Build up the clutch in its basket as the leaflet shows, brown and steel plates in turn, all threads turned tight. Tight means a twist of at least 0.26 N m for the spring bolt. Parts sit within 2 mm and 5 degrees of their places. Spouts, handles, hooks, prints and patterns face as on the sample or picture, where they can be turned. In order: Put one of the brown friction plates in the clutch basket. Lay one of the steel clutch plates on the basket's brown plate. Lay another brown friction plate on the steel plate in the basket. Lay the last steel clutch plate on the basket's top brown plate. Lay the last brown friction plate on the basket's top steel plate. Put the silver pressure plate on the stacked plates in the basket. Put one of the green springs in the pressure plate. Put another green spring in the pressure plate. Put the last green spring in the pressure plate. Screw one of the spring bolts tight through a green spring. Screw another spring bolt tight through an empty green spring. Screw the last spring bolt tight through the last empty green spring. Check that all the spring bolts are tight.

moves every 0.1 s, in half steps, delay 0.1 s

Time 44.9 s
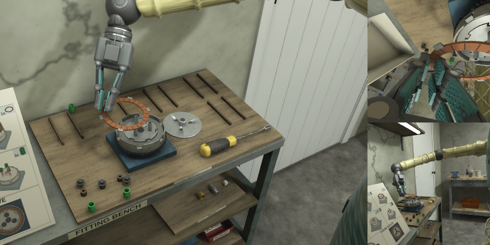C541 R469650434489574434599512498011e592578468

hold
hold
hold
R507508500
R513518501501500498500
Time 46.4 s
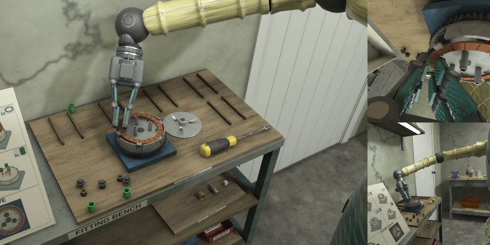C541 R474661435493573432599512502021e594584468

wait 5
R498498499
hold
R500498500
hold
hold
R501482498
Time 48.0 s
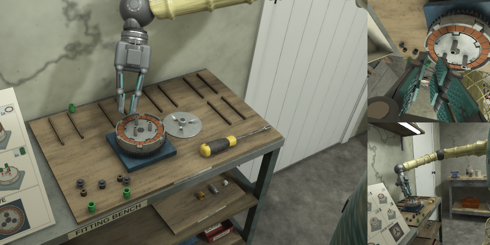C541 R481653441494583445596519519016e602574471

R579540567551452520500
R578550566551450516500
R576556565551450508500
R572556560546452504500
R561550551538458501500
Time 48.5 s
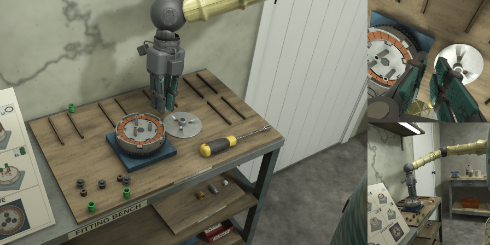C541 R502666459498599486574511567016e616567473

R549540540531468499520
R526522522517482498500
hold
hold
hold
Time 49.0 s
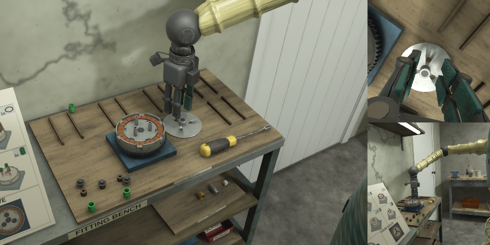C541 R509672464499600500562501578036e620566473

hold
R499516497501502498500
R499532497
R499538497500502500500
R498534499
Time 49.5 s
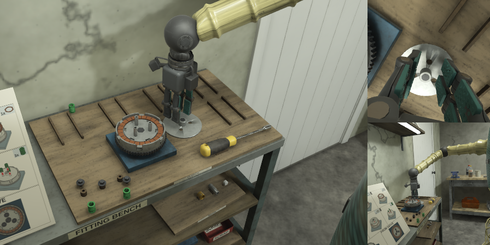C541 R509677464500600500563500577036e618568473

R500520500
hold
hold
R501498498500500500477
hold
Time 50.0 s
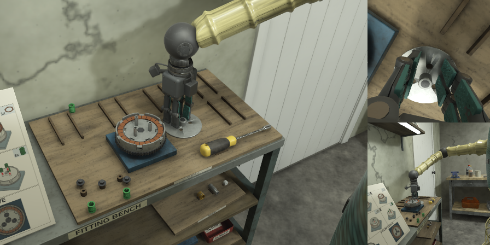C541 R509680464500600500564500577033e617569473

hold
R498500499
hold
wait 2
R500492500
R500482500
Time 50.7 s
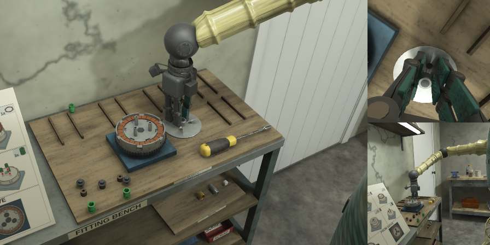C541 R509679464500600500563500577021e617569473

R498452496
R495424493500502500500
R486404485500508500500
R474404473501516498500
R453422457501528498500
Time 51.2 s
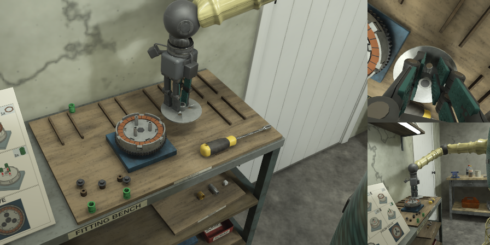C541 R506660461500600500568500573021e618559473

R440450444501536498500
R440482444501534498500e436492491
R453504454500528500500
R476510474500516500500
hold
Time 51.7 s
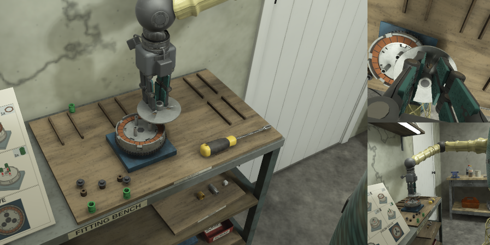C541 R493655449501600501585498552021e604556470

hold
R500498500499500502500
hold
R496500495
R479498481
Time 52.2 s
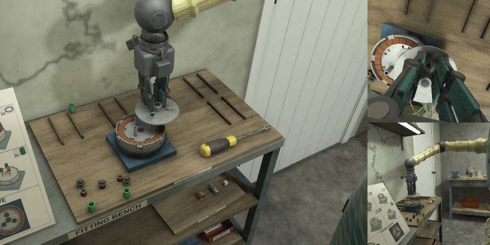C541 R493655449500600501585499552021e604556470

R462498466
R454504460498498499500
R458514464
R477518480
R494518494
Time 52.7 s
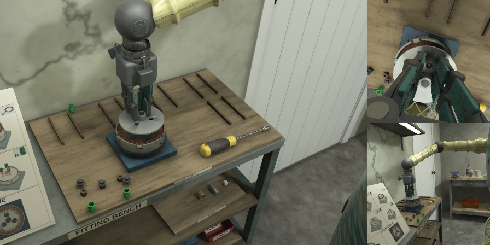C541 R483658441501600500585499553021e592557468

R500518500
R500522500
R500522500
R500520500
R501512498
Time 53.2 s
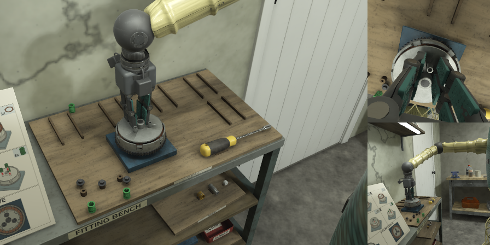C541 R483664441501600500585499553021e591560468

hold
hold
hold
R500500500500500500510
R500500500500500500507
hold
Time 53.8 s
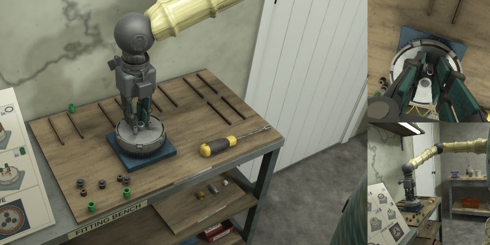C541 R483664441501600500585499553026e591561468

hold
hold
hold
R498484499
R500466496
R500456484500502500500e509480501
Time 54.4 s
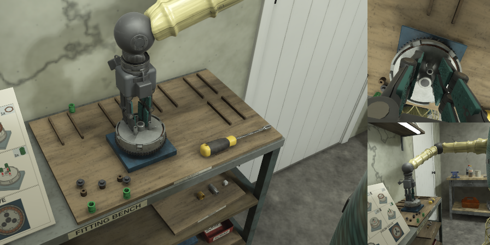C541 R483662441501600500585500553028e592559468

R498456467e501482498
R498470436500504500500
R498496416500506500497
R497518408500506500500
R499528409500508500500
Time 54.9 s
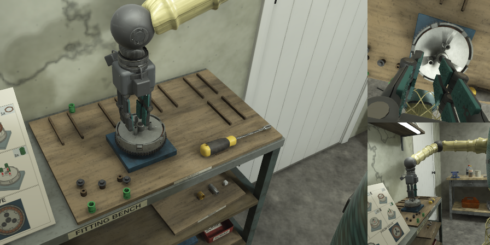C541 R483655426500600501587500550025e587556466

R499536409498508499500
R497540413498506499500
R498544416500506500500e453532485
R498544420499506502500e456532484
R499540437e464526486
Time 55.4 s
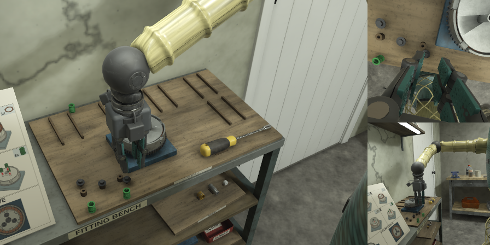C541 R483666402501600501590499544025e574562462

R499532453500502500500
R500518477500502500500
hold
hold
hold
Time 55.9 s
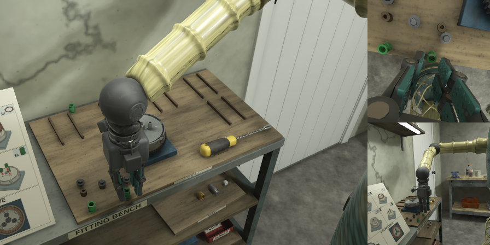C541 R482672393500600500591500542025e570564460

R501510498
R502522497
R501526498
R500522500
R501514498
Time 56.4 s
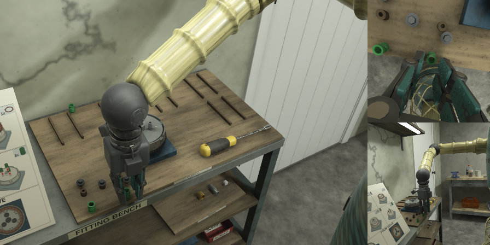C541 R483676393500600500591500542025e569567460

hold
hold
R500498500500500500488
hold
hold
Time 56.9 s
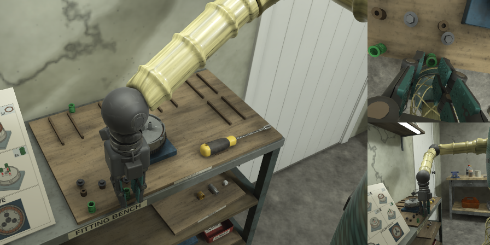C541 R483678393500600500591500542017e569567460

hold
hold
R500500500500500500495
hold
hold
R501492498
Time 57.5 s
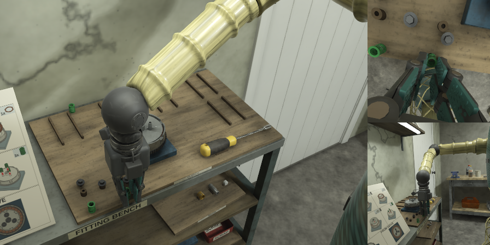C541 R483678393500600500591500542016e569567460

R499482502
R501462519
R501446538
R502436557
R504436569e551468520
